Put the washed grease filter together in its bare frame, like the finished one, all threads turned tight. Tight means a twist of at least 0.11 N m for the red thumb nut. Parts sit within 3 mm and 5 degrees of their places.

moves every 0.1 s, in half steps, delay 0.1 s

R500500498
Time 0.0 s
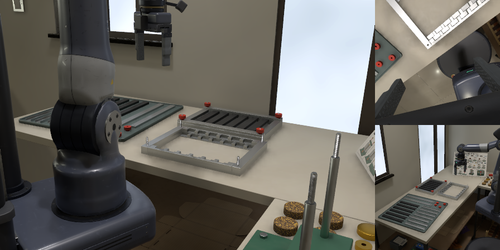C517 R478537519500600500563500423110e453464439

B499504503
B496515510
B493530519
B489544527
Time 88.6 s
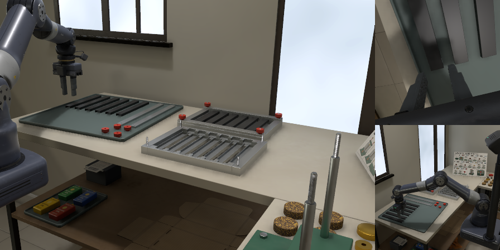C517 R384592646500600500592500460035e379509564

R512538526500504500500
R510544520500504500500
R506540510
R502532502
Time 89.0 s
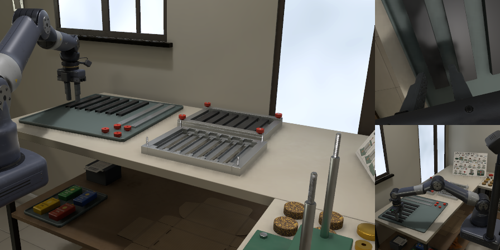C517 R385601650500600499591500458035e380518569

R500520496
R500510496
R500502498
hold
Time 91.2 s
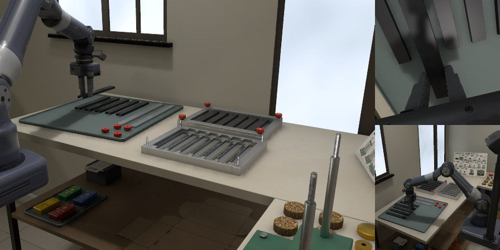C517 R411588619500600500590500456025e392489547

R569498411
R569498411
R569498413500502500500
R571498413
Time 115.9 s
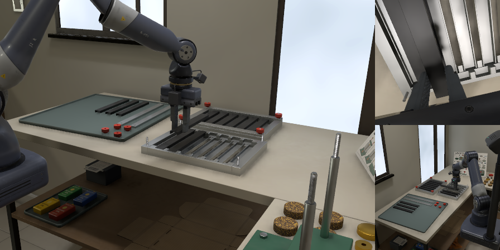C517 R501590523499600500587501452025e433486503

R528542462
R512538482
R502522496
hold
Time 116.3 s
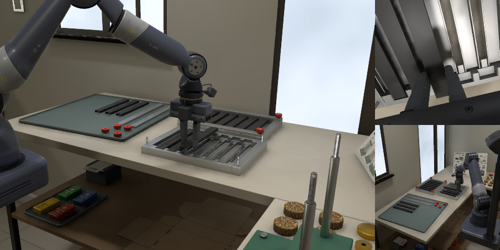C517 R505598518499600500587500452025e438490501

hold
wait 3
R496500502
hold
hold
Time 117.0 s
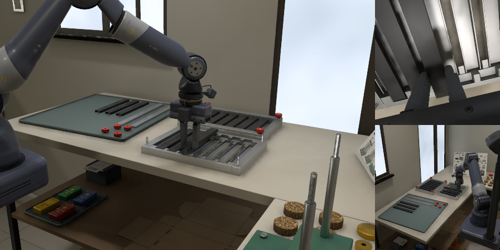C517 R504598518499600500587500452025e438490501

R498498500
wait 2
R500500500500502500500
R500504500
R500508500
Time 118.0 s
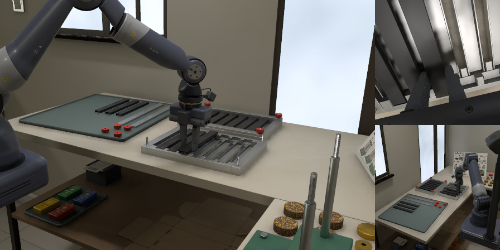C517 R504600518499600500587500451025e439491502

R498506500
R500504500
hold
R498498500500502500500
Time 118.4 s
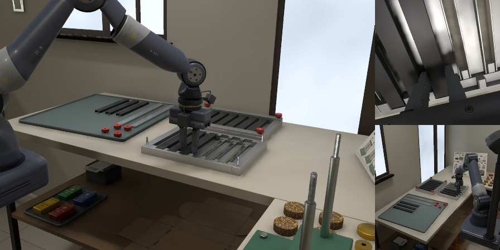C517 R505602518500600500587500451025e440492502

hold
hold
R498500500500500500510
R498500498500500500505
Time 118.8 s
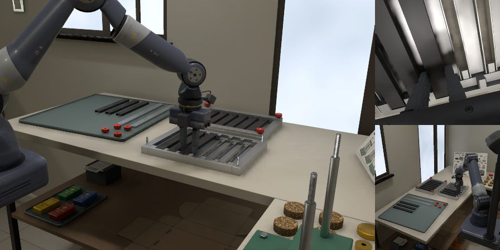C517 R504602518499600500587500450030e440492502

hold
R498498500
R498488502
R498466504
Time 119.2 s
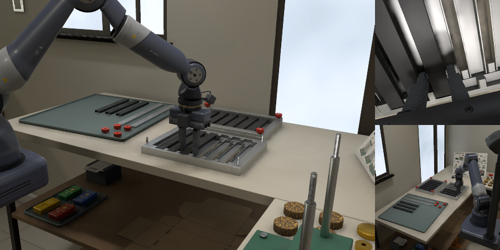C517 R504601518499600500587501450030e439492502

R490448514
R472436534
R453442556500498500505
R441466573
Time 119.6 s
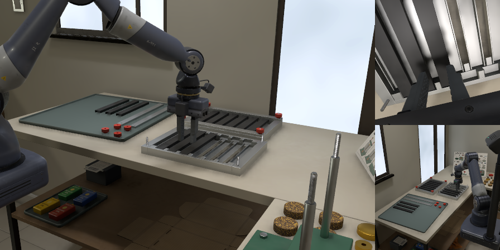C517 R500590523500600500587500450032e432485504

R435486583
R431496585500498500500
R431498587
R431500587
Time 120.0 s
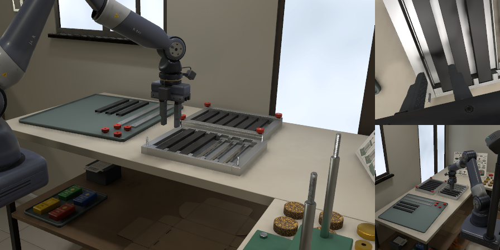C517 R486588541500600500588500452035e423481511

R431500587500498500500
R433500585
R433498587502498500500
R433498585502498500500
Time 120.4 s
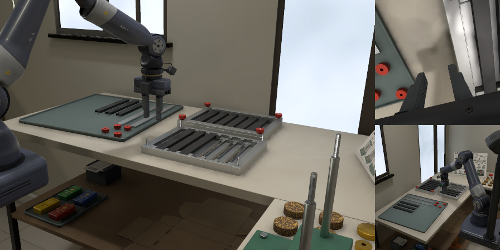C517 R470588563500600499588500453035e416480519

R433498585
R431500587500498502500
R431500587500496502500
R433500585
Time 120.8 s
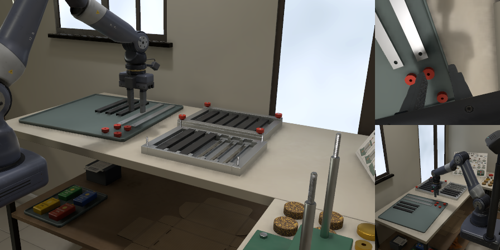C517 R455588581500600499589500454035e410482528

R433498585502498500500
R433498585502498500500
R433498585
R433500585502498500500
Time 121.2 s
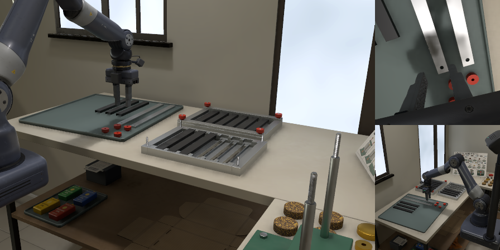C517 R440588600500600499589500455035e405485537

R433500585
R433500585500498500500
R435500583
R439502577
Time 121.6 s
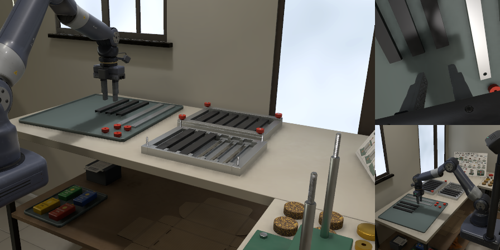C517 R425588619500600499590499457035e399492548

R449506565
R464514546
R478514526
R492506508
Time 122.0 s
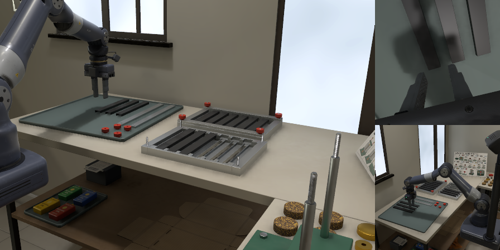C517 R417590629500600499590500457035e395499555

hold
hold
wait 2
R502498496
R504498494
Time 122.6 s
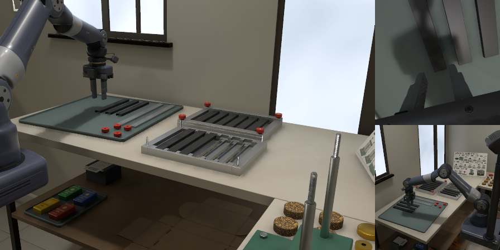C517 R416591630500600499590500457035e395499555

hold
hold
hold
R508522514500498500500
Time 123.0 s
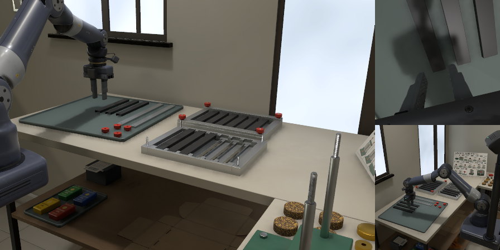C517 R417591629500600500590500457035e395499555

R514546528
R512558522
R506550508502500500500
R502534500
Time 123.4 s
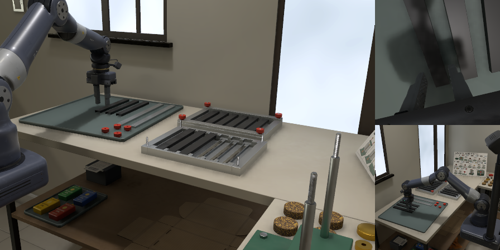C517 R419600634500600499590500457035e397507561

R502514498
R500504498
hold
R500498498500500500465
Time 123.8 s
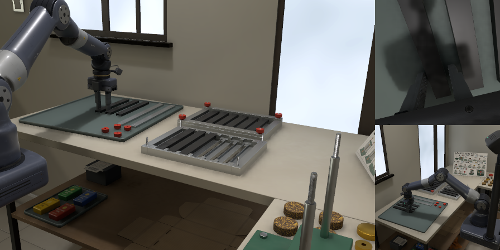C517 R419604634500600500590500457035e398508561

hold
hold
hold
hold
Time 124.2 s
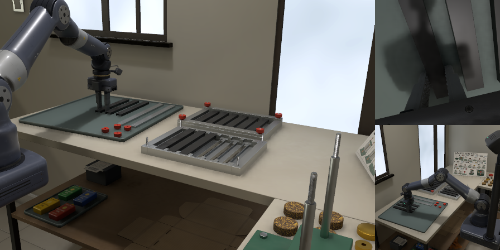C517 R419604634500600500590500457025e398508561

hold
R502476496
R504452492
R514434478
R528428462
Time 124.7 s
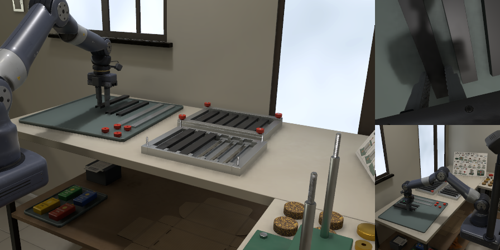C517 R420596632500600500590500457025e398504558

R547444440
R559468423500502500500
R563488415
R563494413
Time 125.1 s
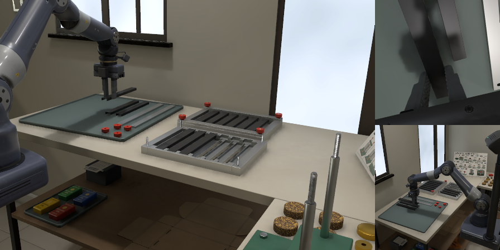C517 R432588618500600500590500457025e402493547

R565498413
R565498413500502500500
R563498413
R563498413
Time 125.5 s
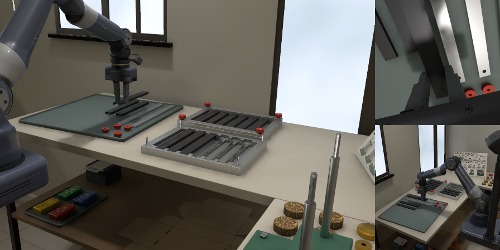C517 R448588597499600500590501456025e408487537

R565498415500502500500
R565498413
R565498413
R563498415500502498500
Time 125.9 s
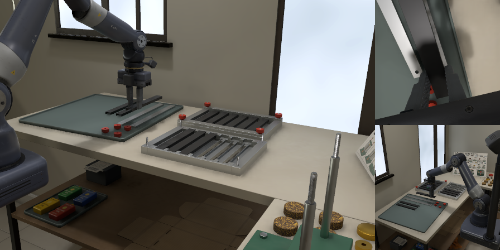C517 R461588581499600500589501455025e414483528

R563498415
R563498415498502500500
R563498415498502500500
R565498415
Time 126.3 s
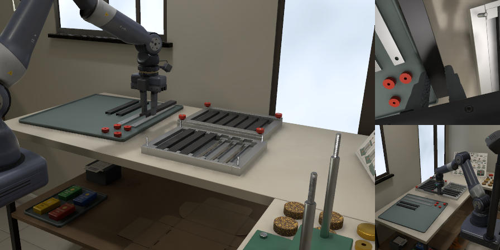C517 R475588563499600500589500454025e419482520

R565498415
R563500415500502500500
R563500415
R563498413
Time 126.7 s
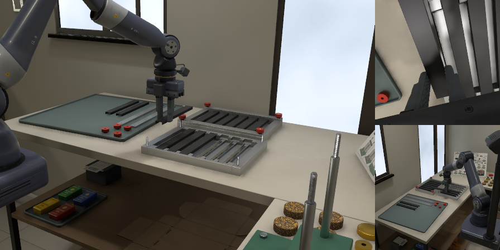C517 R489588545499600500588501453025e426484512

R565498413500502498500
R563500415
R565502415
R561504419
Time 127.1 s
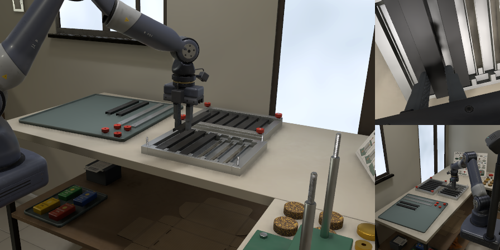C517 R503588526500600500588500452025e434487504

R555520427500502500500
R545536438
R526542462
R510536484
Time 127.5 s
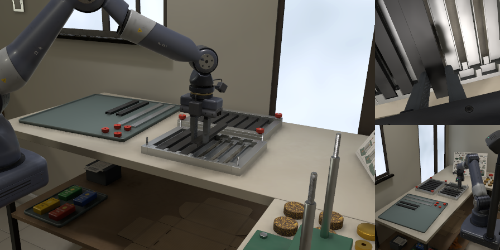C517 R513595513499600500587501451025e442494499

R502520498
R498506500
hold
R498498500
hold
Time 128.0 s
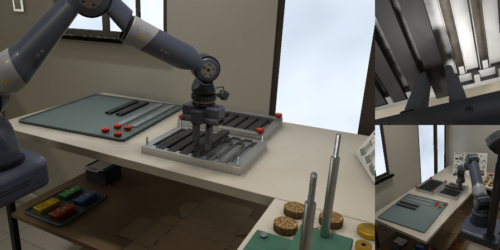C517 R514597513500600500587500451025e443495499

hold
R498498502
R496500502
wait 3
R498500500
R498504500
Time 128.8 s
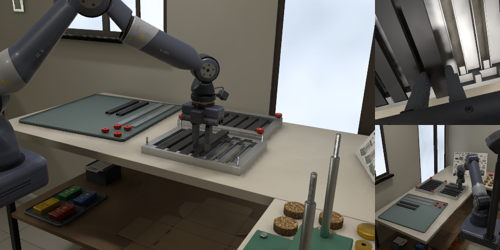C517 R513598513500600500587500451025e443495499

R498508500
R498508500
R498508500
R498510500
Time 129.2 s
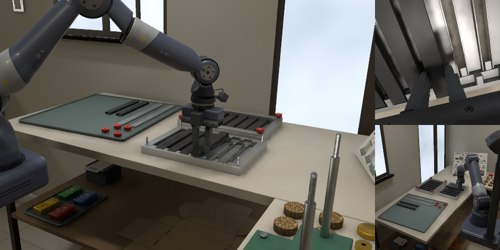C517 R513600513500600500587500451025e444496499

R498510500
R500508500
R500504500
hold
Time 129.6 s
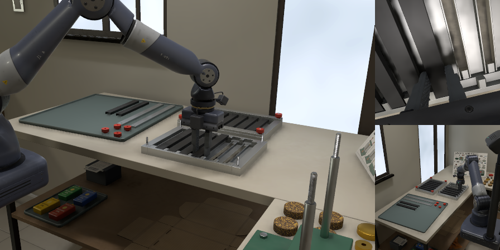C517 R513602513500600500587500451025e445497500

hold
R498498500500500500510
R498498500500500500505
hold
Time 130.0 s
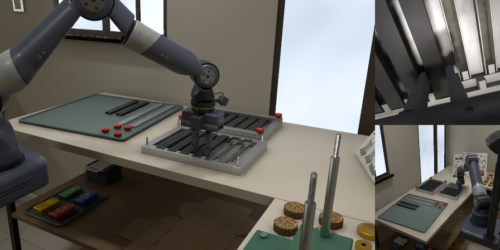C517 R513602513500600500587500451034e445497500

hold
R498494500
R496476502
R492454508
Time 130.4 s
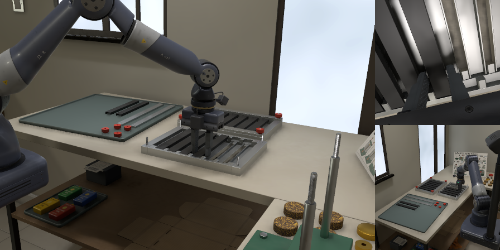C517 R513599514500600500587500451030e444496500

R478438528
R462438548500500500505
R447456567500498500500
R437480581
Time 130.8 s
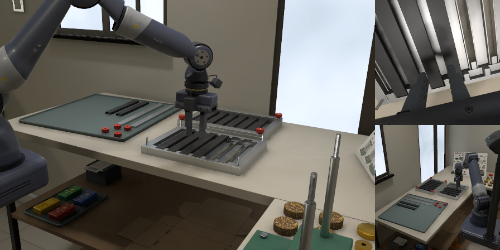C517 R504588526500600500588500452035e435488503

R433494587
R433498585500498500500
R435498585
R435498585
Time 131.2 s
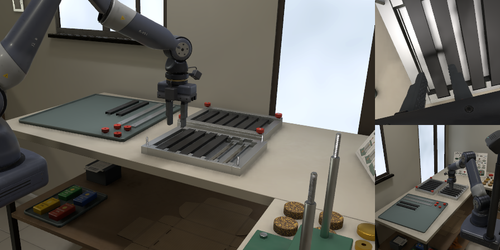C517 R490588544500600500588500453035e427484511

R433500587
R433498585500498500500
R433498585
R435500585502498500500
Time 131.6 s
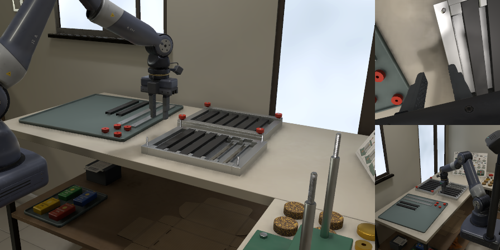C517 R477588561500600499588499453035e420483519

R435500585502498500500
R435498585
R435498585500498502500
R433500587
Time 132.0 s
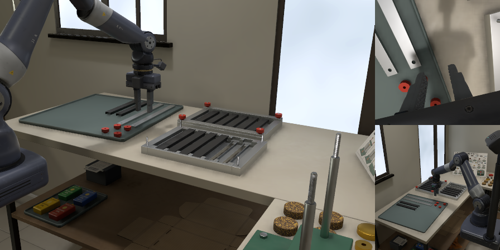C517 R461588582500600499589500455035e414484528

R435500585502498500500
R435498583502498500500
R435498583500498500500
R435498585500498500500
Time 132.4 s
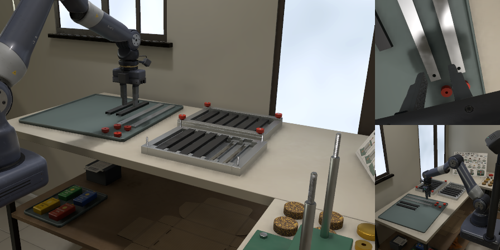C517 R446588601500600499590500456035e409487537

R433500587
R437500583502498500500
R441502579
R445506569
